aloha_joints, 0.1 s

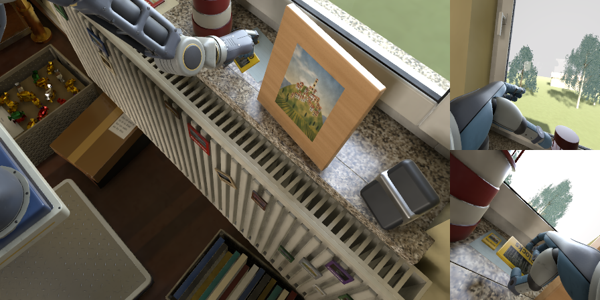R joints -7 40 -24 111 155 32 -137, 812 -225 1012, 39 7 -92, 90 -24 36, 28, tips 14 12 92, 13 68 92, 5 38 53, -8 36 48. L joints 1 -17 8 131 15 -18 48, 648 58 1368, 74 -54 -39, -67 -66 -34, 81, tips 13 10 103, 18 -89 104, 3 -89 105, -11 -90 102. Torso joints 596. Camera 385 -621 1682, 30 32 -90, 73 -69 0
[0.012, -0.296, 0.137, 2.282, 0.258, -0.317, 0.840, 1.00, 0.013, 0.010, 0.103, 0.018, -0.089, 0.104, 0.003, -0.089, 0.105, -0.011, -0.090, 0.102, -0.119, 0.704, -0.421, 1.931, 2.697, 0.563, -2.395, 0.35, 0.014, 0.012, 0.092, 0.013, 0.068, 0.092, 0.005, 0.038, 0.053, -0.008, 0.036, 0.048, 0.596]

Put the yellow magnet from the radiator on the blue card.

[0.012, -0.296, 0.137, 2.282, 0.257, -0.318, 0.841, 1.00, 0.013, 0.010, 0.103, 0.018, -0.089, 0.104, 0.003, -0.089, 0.105, -0.011, -0.090, 0.102, -0.197, 0.778, -0.515, 1.825, 2.647, 0.480, -2.358, 0.16, 0.013, 0.024, 0.088, 0.015, 0.054, 0.087, 0.005, 0.038, 0.054, -0.008, 0.036, 0.047, 0.596]
